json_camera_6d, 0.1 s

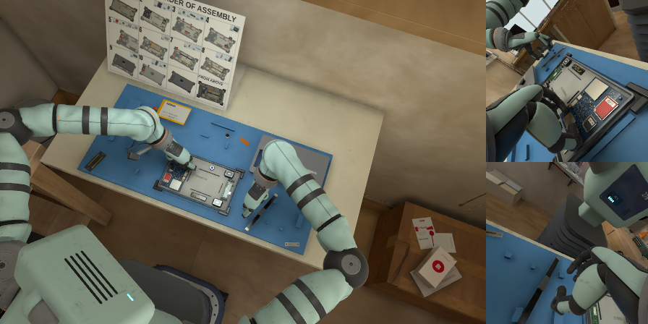R 35 125 977, 5 38 92, -71 66 -23, 15, tips 14 20 90, 14 59 92, 5 36 62. L -178 11 1044, -3 37 93, -93 -36 11, 12, tips 14 -22 91, 15 -56 92, 6 -37 56. Base. Camera 996, 3 -36 -93
{"right": {"position": [0.035, 0.125, 0.977], "rotation": [0.697, 0.648, -0.306, -0.715, 0.661, -0.228], "gripper": 0.015, "thumb": [0.014, 0.020, 0.090], "index": [0.014, 0.059, 0.092], "middle": [0.005, 0.036, 0.062]}, "left": {"position": [-0.178, 0.011, 1.044], "rotation": [-0.371, 0.860, -0.350, -0.928, -0.356, 0.107], "gripper": 0.012, "thumb": [0.014, -0.022, 0.091], "index": [0.015, -0.056, 0.092], "middle": [0.006, -0.037, 0.056]}, "base": [0.000, 0.000, 0.000]}

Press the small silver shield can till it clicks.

{"right": {"position": [0.035, 0.125, 0.977], "rotation": [0.697, 0.648, -0.305, -0.715, 0.661, -0.228], "gripper": 0.015, "thumb": [0.014, 0.020, 0.090], "index": [0.014, 0.059, 0.091], "middle": [0.005, 0.036, 0.062]}, "left": {"position": [-0.178, 0.011, 1.044], "rotation": [-0.370, 0.860, -0.350, -0.928, -0.356, 0.107], "gripper": 0.012, "thumb": [0.014, -0.022, 0.091], "index": [0.015, -0.056, 0.092], "middle": [0.006, -0.037, 0.060]}, "base": [0.000, 0.000, 0.000]}
